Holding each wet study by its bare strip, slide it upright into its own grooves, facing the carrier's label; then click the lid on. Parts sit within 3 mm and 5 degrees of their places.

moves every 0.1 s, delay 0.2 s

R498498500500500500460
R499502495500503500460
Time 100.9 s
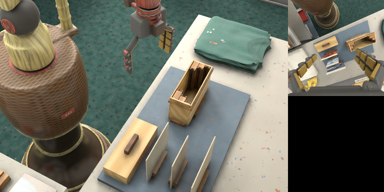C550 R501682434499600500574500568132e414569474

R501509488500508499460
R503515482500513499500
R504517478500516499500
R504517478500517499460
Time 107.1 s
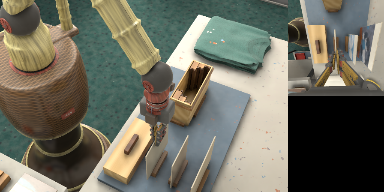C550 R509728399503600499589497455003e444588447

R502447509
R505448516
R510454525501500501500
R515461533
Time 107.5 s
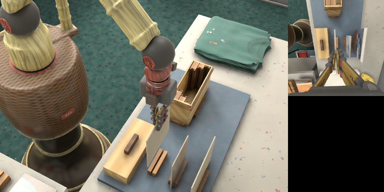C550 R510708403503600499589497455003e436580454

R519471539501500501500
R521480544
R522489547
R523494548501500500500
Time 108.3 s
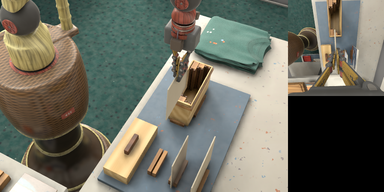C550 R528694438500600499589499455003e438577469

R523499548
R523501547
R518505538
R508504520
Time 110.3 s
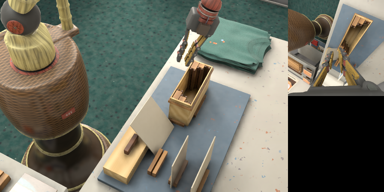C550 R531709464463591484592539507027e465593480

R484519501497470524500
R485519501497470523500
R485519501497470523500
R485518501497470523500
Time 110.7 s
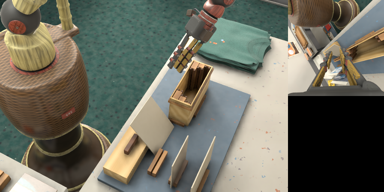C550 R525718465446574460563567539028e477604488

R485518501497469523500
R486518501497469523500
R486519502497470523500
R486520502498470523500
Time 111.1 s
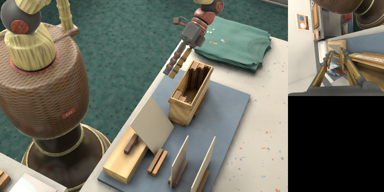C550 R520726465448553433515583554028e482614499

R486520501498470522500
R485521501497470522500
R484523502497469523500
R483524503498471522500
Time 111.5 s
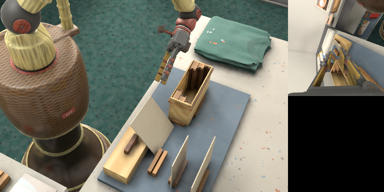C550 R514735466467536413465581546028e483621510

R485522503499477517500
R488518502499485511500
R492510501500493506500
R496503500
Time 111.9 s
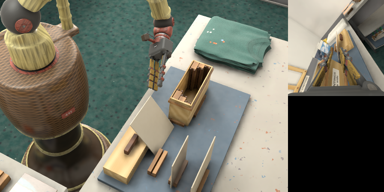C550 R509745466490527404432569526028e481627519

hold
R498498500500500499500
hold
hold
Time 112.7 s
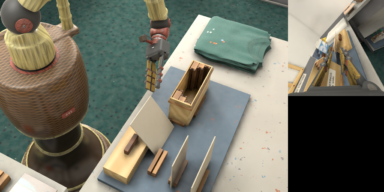C550 R507742465482534408434566537028e480621515

R486473478522532496500
R484478477522532496500
R484483475521532496500
R484488475521532495500
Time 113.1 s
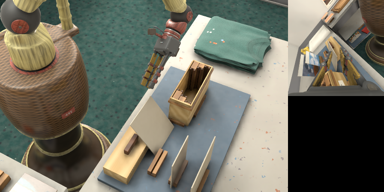C550 R502732457450559437462551577028e475605493

R485493474521532494500
R485495474520532493500
R485497475520531493500
R485498475520531492500
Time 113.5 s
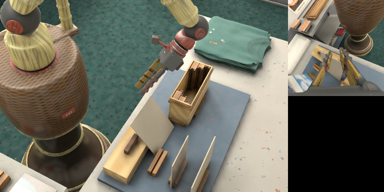C550 R496729446437576485507525597028e469598470

R486499475520531492500
R486499475519531491500
R486499475519531491500
R486499475519531490500
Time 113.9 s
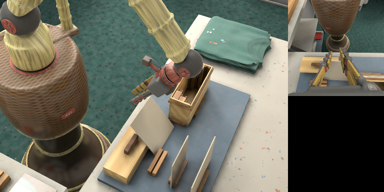C550 R491729436451580534551494586028e460597447

R486500475518531489500
R486500474518531489500
R486502473518531488500
R487505472517531488500
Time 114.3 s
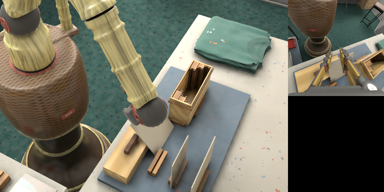C550 R486729425487570570580465550028e448600427

R487509472517531487500
R487514473517531487500
R488522475516531486500
R490527479515529487500
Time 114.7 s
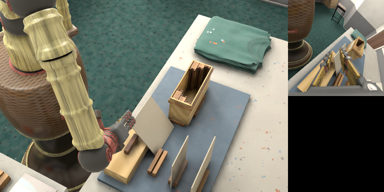C550 R481733413534549581582443500028e433610407

R493527487510521490500
R497522494506512495500
R500513499502505498500
hold
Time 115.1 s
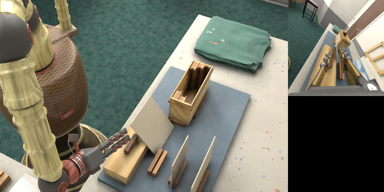C550 R478744406564529572568435465028e423626394

hold
hold
hold
hold
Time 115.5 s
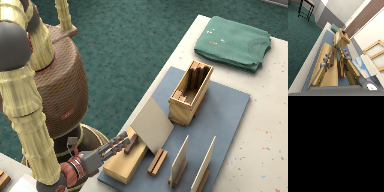C550 R478745406565528571567435464028e422628393

R501499502
R502499503
hold
R500499502
hold
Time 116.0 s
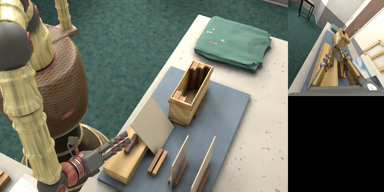C550 R479746406565528571567435464028e423628393

hold
R505499507
R511499513
R516500518
R517501520
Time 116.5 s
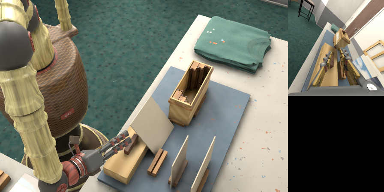C550 R481746409564528571567435464028e424627394

R516503520
R514504516500501500500
R510503512
R507501509
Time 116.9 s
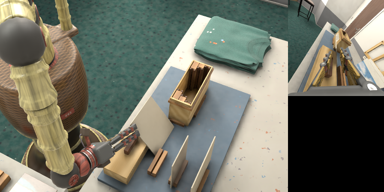C550 R488748416565528571567435464028e430628397

hold
hold
hold
hold
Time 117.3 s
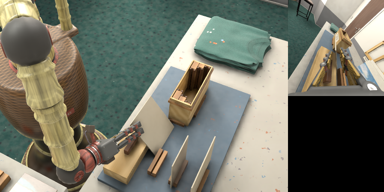C550 R489748418565528571567435464028e432628398

hold
R499499500
hold
hold
hold
R499498501500500500472
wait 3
R500499501
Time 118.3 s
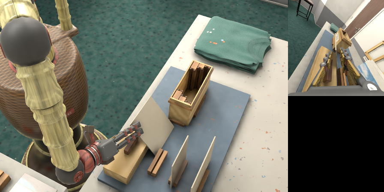C550 R489748418565528571567435464028e432628397

hold
hold
hold
hold
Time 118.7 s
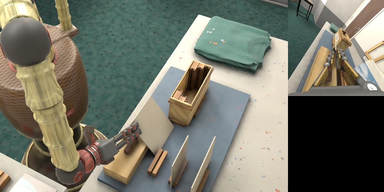C550 R489748418565528571567435464004e432628397

hold
hold
hold
R499495501
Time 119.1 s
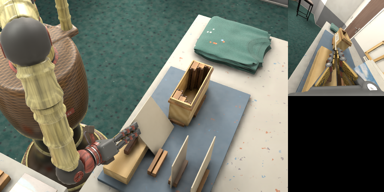C550 R489748418565528571567435464003e432628397

R497488502
R495480504499500500500
R494474506498501501500
R494468508495502503500
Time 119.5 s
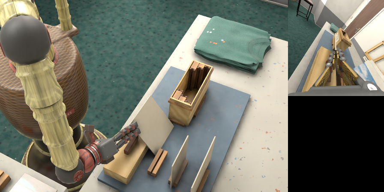C550 R489746418565529570567436464003e430624399

R494462512491504506500
R495458515489505508500
R497458518489506509500
R500461519489506509500
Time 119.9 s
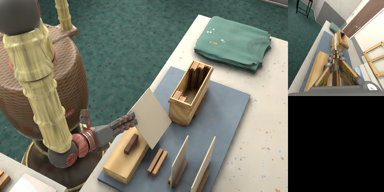C550 R486732422566540564570437467003e425603414

R503463520489505509500
R506465520489505509500
R508466521490506509500
R511469524490506510500
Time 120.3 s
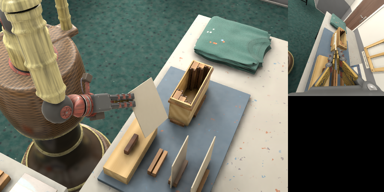C550 R487717430564558549575441471003e418581442

R514471525490506510500
R517474525490506510500
R519477525490506510500
R521481523490505510500
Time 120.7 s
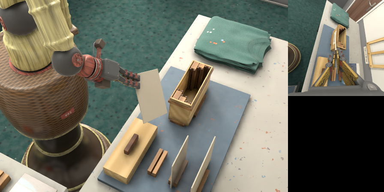C550 R492705440558574533581449473003e408570468

R521485520491505511500
R522488519492505511500
R523489521492505510500
R523490523492506509500
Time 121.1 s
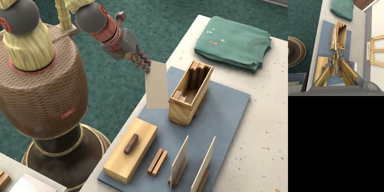C550 R501699449546587517587459473003e404566478

R524490523492506509500
R525491522493506509500
R527492522492506510500
R529494522492506511500
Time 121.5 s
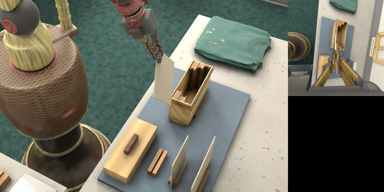C550 R512695458534594502590468471003e410566479

R531495522491506511500
R531496522492507511500
R532497522492507511500
R532498522492506512500
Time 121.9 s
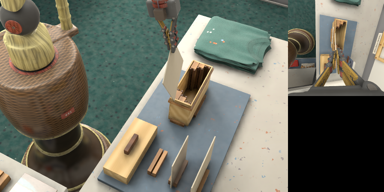C550 R525693467517598487592480467003e427569482

R534499521492506512500
R535501521493506512500
R535505520493506511500
R532509517494505510500
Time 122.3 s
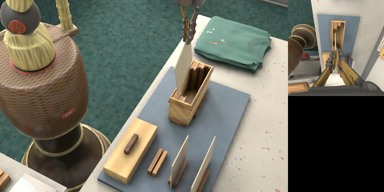C550 R540693477497597475591492460003e451579488

R520514511
R508517505499500501500
R499509500
hold
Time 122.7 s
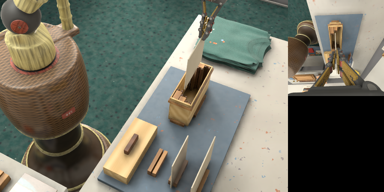C550 R552699483484593468589500455003e466590492

R498498500
R499499501500500501500
hold
R499499500
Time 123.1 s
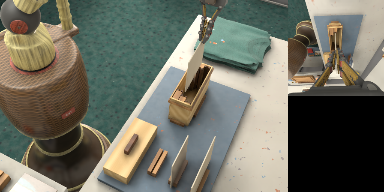C550 R551700483485594468589499455003e466591493

hold
hold
R497497499
R497497499499501500500
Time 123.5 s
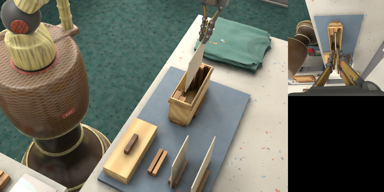C550 R552701483484593468589500455003e467591493

hold
R498498500
hold
hold
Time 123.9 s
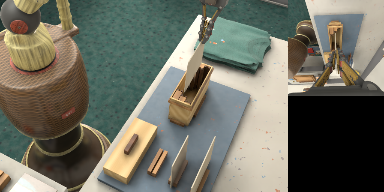C550 R551700483484593468589500455003e467591493

R499503500
R499508500500500501500
R499511500
R499510500
R498510500
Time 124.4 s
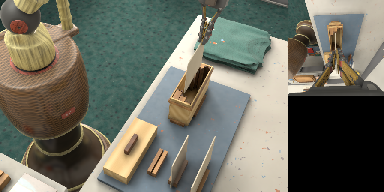C550 R551703483483593468589501455003e468592493

R498509499
hold
R498500500
hold
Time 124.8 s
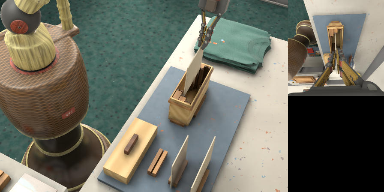C550 R551708482483593468589501455003e470594493

hold
hold
R499498500
R499498501
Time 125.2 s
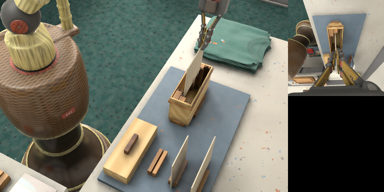C550 R551708483483593468589501455003e470593493

R499498501
hold
hold
R498505500
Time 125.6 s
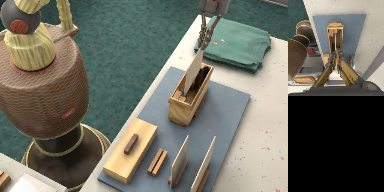C550 R552708483483593468589501455003e470594493

R498513499
R499523499
R499528499500500499500
R499532500
R498533500
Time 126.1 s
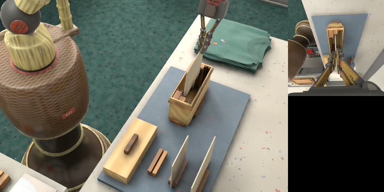C550 R552715483483593468589501455003e473597493

R499532500
R499528500
R499522500
R499515500
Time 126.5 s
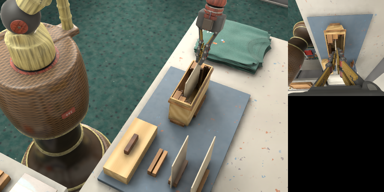C550 R551730482483593468589501454003e478603494

R499509500
R499506500
hold
R499499500
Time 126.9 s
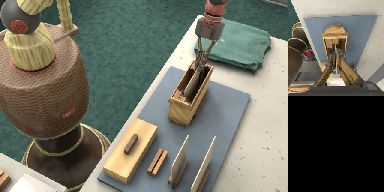C550 R551736482483593468589500454003e480606494

hold
hold
R499499500500500500522
hold
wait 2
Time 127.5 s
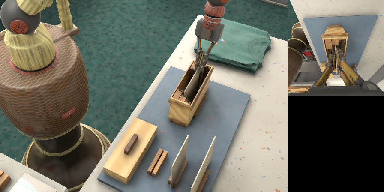C550 R551737482483593468589501454003e481606494

hold
hold
hold
hold
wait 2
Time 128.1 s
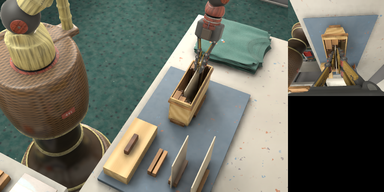C550 R552737482483593468589500454015e481606494

hold
hold
R498492500
R498481500
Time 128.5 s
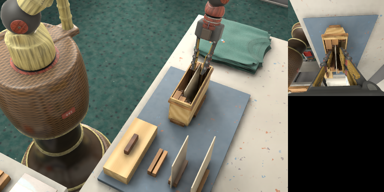C550 R551737482483593468589500454028e481606494

R497469493
R493461481
R489466466501500499500
R485481453502500499500
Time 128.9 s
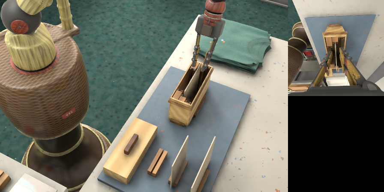C550 R551729481483593468589500455028e476600492

R483495446503500498500
R484499444505500497500
R484499445505500496500
R483498445505500496500
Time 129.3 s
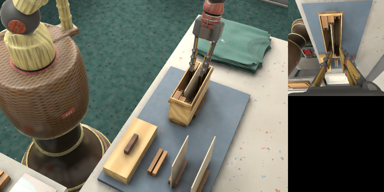C550 R546722461486595472589500455028e469593480

R483498445506499496500
R483498445506499496500
R483498445506500496500
R483499445506500496500
